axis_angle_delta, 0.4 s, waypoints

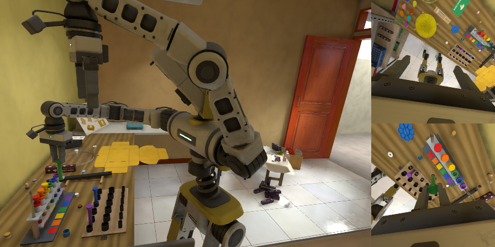R 495 -339 291, -1 0 -100, 69 -72 0, 23. L 440 77 611, 0 0 -100, 0 -100 0, 110. Base. Camera 517 573 693, -55 -79 -27, -83 56 7

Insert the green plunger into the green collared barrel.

right position: 3.8 -8.2 -1.6; rotation: -0.74 -0.66 -0.08 0.5; gripper: 1.3
left position: 0.0 0.0 0.0
base: 0.0 0.0 0.0
